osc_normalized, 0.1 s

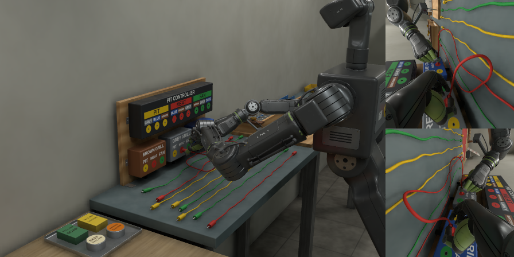R 630 -187 59, 74 0 -67, 0 100 0, 6, tips 18 32 106, 18 62 108, 6 43 73, -10 41 62, -21 39 57. L 632 -3 60, 74 1 -67, -1 100 0, 6, tips 18 -32 107, 18 -62 108, 7 -44 73, -10 -40 63, -21 -39 59. Base. Camera -276 1438 653, 50 -82 -28, -85 -52 0

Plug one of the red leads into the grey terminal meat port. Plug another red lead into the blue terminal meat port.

[0.000, -0.003, -0.002, 0.000, 0.000, 0.000, 1.00, 0.000, 0.000, 0.000, 0.000, 0.000, 0.000, 0.000, 0.000, 0.000, 0.000, 0.000, 0.000, 0.000, 0.000, 0.000, 0.002, 0.001, -0.006, 0.000, 0.000, 0.000, 1.00, 0.000, 0.000, 0.000, 0.000, 0.000, 0.000, 0.000, 0.000, 0.000, 0.000, 0.000, 0.000, 0.000, 0.000, 0.000, 0.000, 0.000, 0.000]
